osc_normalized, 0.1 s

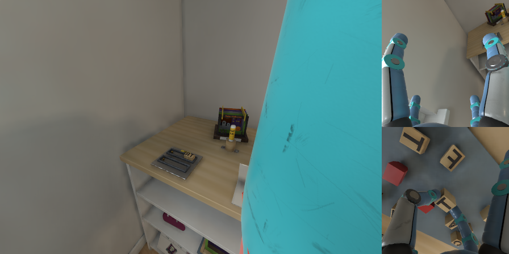R -7 -686 44, -1 0 -100, -100 -1 1, 23, tips 0 -18 123, 93 0 111, 0 18 123, -93 0 111. L 409 290 410, 36 -93 -7, -92 -37 11, 126, tips 0 73 123, 73 0 123, 0 -73 123, -73 0 123. Base. Head -59 25. Camera 123 -79 375, 47 -78 -42, -86 -51 0

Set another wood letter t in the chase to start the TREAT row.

[0.060, 0.046, 0.092, -0.015, -0.025, -0.085, 0.87, 0.000, 0.000, 0.000, 0.000, 0.000, 0.000, 0.000, 0.000, 0.000, 0.009, 0.000, 0.005, 0.000, 0.000, 0.000, 0.000, 0.000, 0.000, -1.00, 0.000, 0.000, 0.000, 0.000, 0.000, 0.000, 0.000, 0.000, 0.000, 0.000, 0.000, 0.000, 0.000, 0.000, 0.000, 0.000, 0.000]
